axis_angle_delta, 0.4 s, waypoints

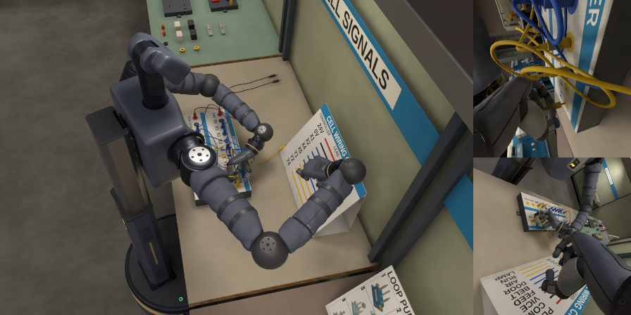R 387 -391 290, 24 12 -96, -40 92 1, 13, tips 18 27 107, 18 67 107, 7 43 74, -10 40 66, -22 39 60. L 256 -148 75, -40 -71 -58, 87 -49 0, 0, tips 17 -35 106, 18 -56 109, 7 -45 62, -10 -43 55, -22 -42 51. Base. Camera -223 -896 1385, 33 52 -79, 85 -52 1

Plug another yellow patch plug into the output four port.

right position: 0.0 0.0 0.0; thumb: 0.0 0.0 0.0; index: 0.0 0.1 0.0; middle: 0.0 0.0 0.0; ring: 0.0 0.0 0.0; little: 0.0 0.0 0.0
left position: 0.1 -0.1 -0.3; rotation: 0.80 -0.57 0.16 0.3; gripper: 0.1; thumb: 0.3 -1.5 -0.9; index: 0.4 1.6 -1.0; middle: 0.0 0.0 0.0; ring: 0.0 0.0 0.0; little: 0.1 0.1 0.1
base: 0.0 0.0 0.0
